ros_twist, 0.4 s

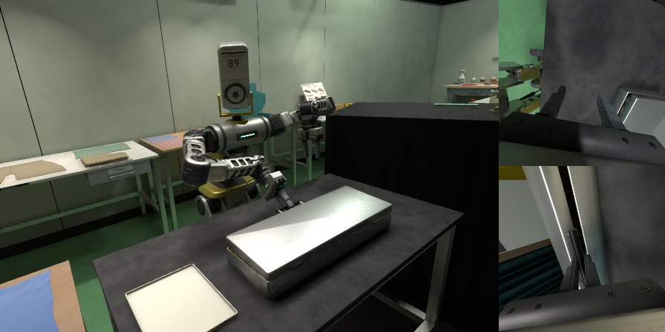R 446 -90 93, 83 -2 -56, -56 2 -83, 12. L 286 226 182, 14 -1 -99, 99 -3 14, 59. Base. Camera 1114 -765 557, -76 58 -31, 62 78 -6

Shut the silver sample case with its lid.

right_twist: {linear: {x: -0.005, y: 0.000, z: -0.033}, angular: {x: 0.00, y: 0.00, z: 0.00}}
right_gripper: {position: 0.008}
left_twist: {linear: {x: 0.000, y: 0.000, z: 0.000}, angular: {x: 0.00, y: 0.00, z: 0.00}}
left_gripper: {position: 0.059}
cmd_vel: {linear: {x: 0.000, y: 0.000}, angular: {z: 0.000}}
